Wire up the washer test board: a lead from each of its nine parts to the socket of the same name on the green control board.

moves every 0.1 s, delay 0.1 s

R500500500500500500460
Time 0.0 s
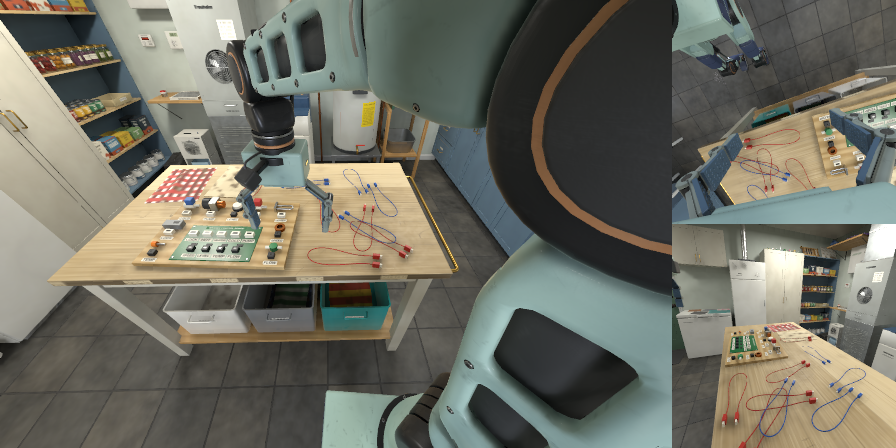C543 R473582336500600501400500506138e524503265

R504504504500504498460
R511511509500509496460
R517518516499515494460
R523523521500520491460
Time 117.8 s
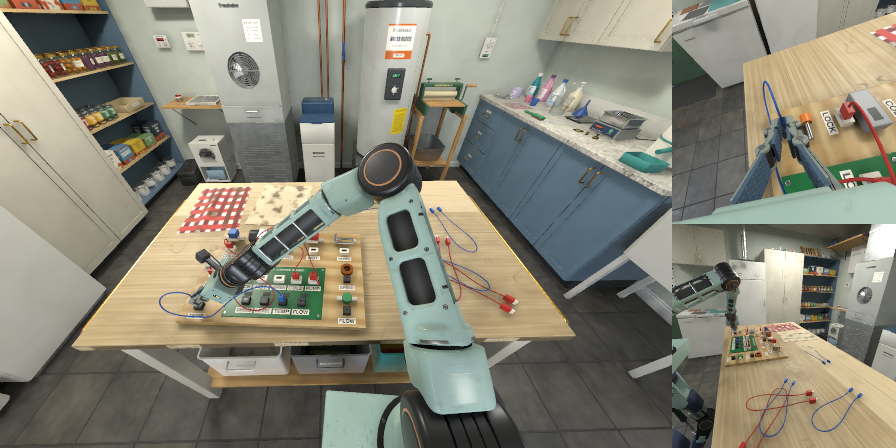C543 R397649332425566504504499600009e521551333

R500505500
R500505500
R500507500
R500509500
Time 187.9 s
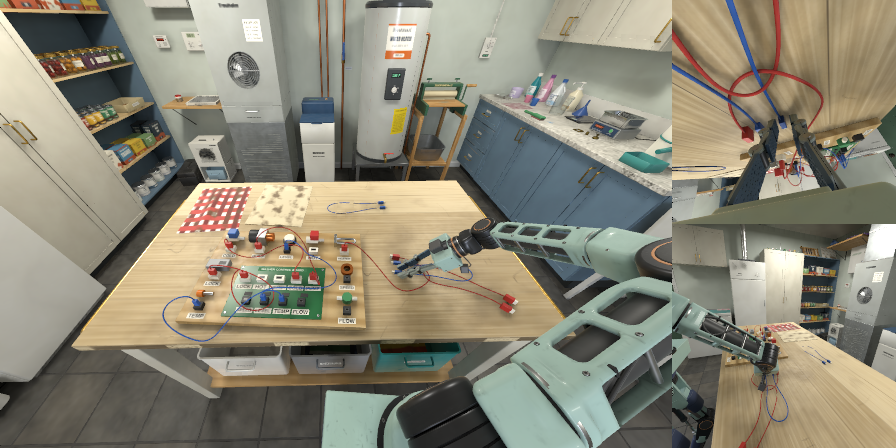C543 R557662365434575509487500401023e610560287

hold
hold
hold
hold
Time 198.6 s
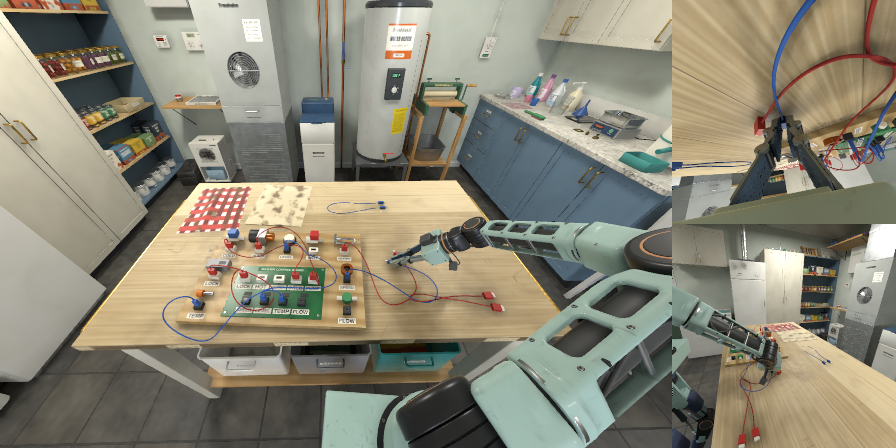C543 R553662376437574522467500406010e609559290

hold
hold
hold
hold
R500487500
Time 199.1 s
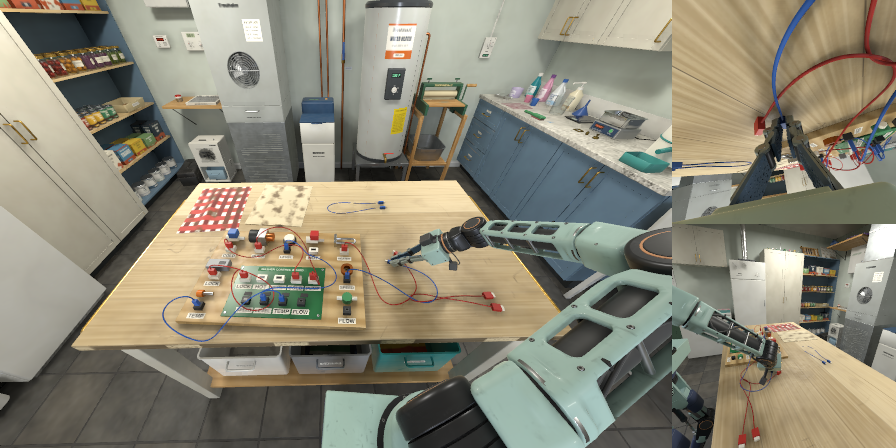C543 R553662376437574522467500406009e609559290

R500473500
R500461500
R501454500
R501450500
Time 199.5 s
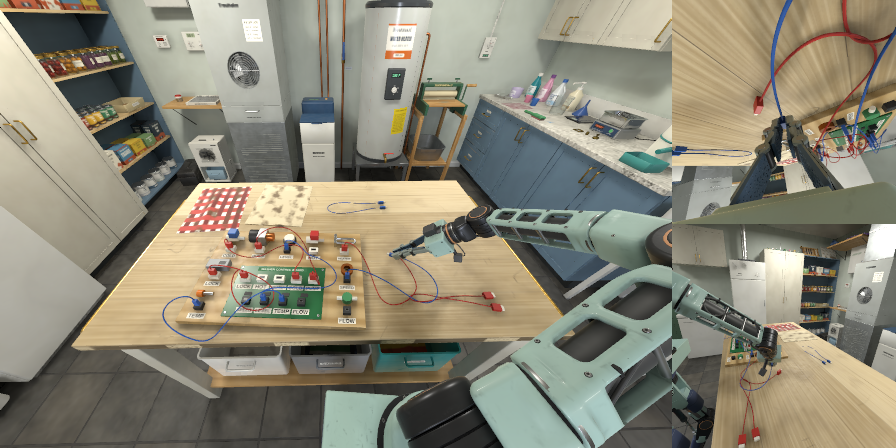C543 R553649376437575523467501406009e607552287

R500453500
R500460500
R499471500
R500484501
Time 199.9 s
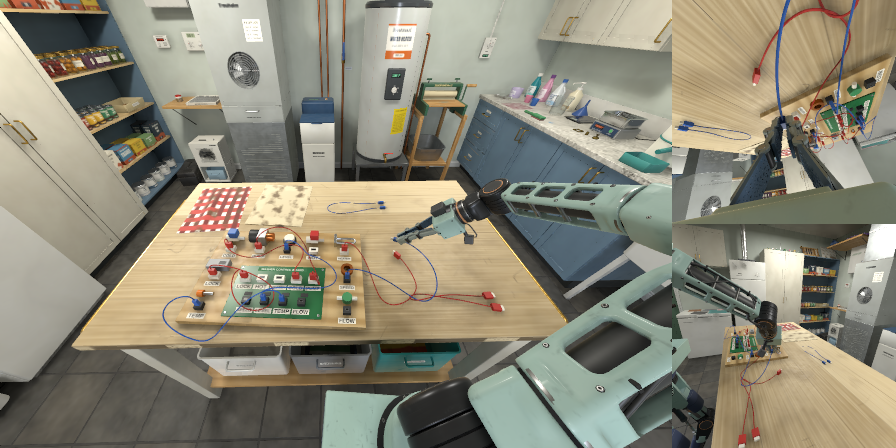C543 R553630375437575522467501406009e602540281

hold
hold
hold
hold
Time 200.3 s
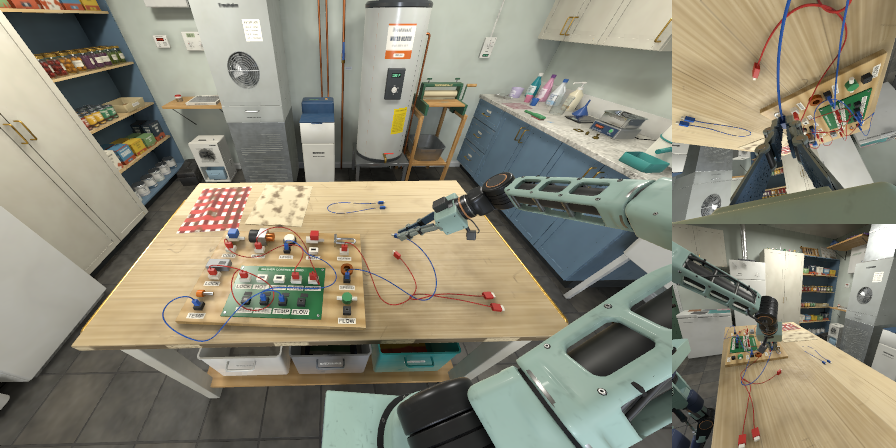C543 R553628376437574522467500406009e601539280

hold
hold
R501500500
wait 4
B500504500
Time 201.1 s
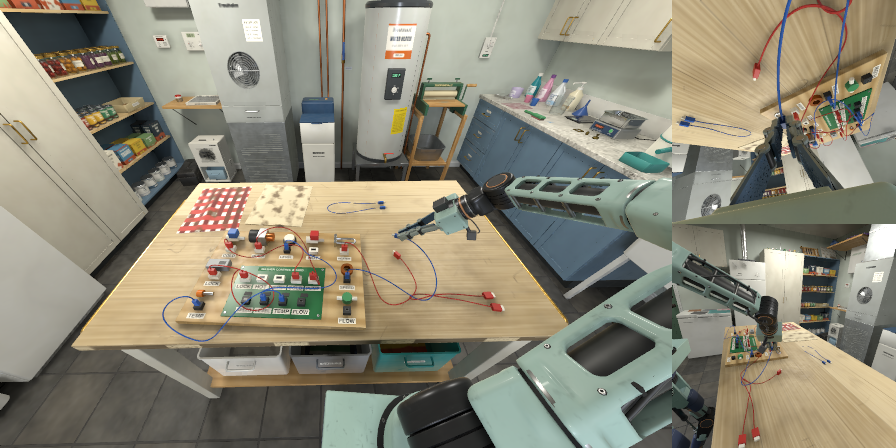C543 R553628376437574522467500406009e601539280

B499510500
B498517500
B498523500
B498529499
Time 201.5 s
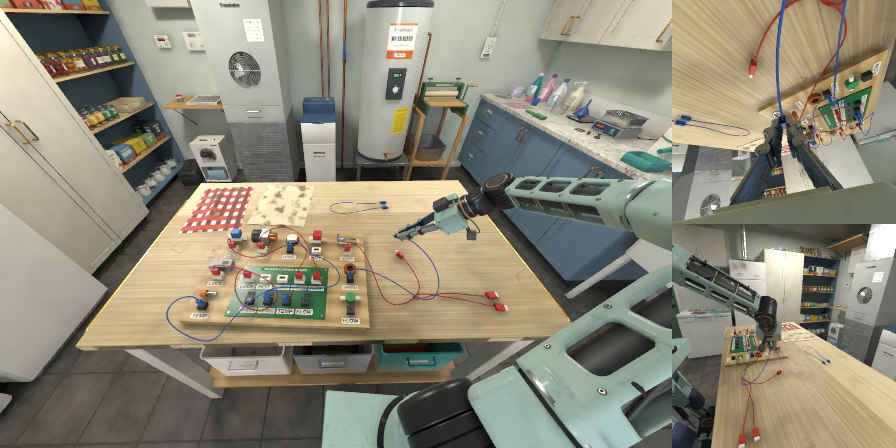C543 R553628376437574522467500406009e601539280

R499501500 B497532499
B497533499
B497532500
B497531500
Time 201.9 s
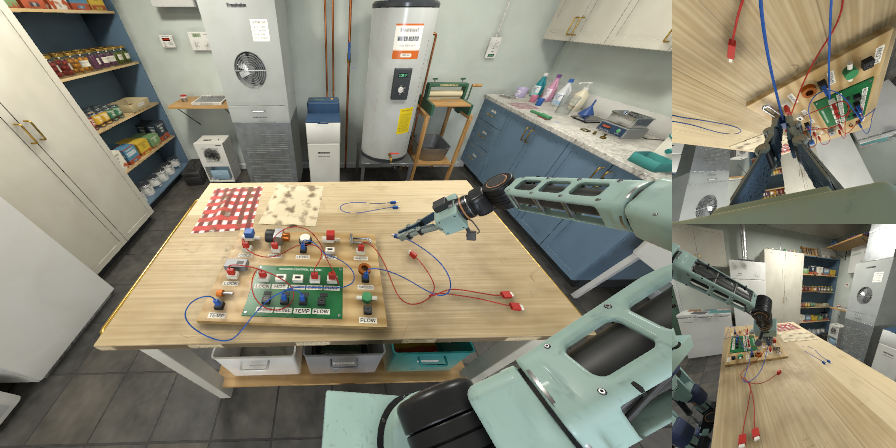C543 R553628376437574522467500406009e601539280

B498527500
B498522499
B499515499
B499509500
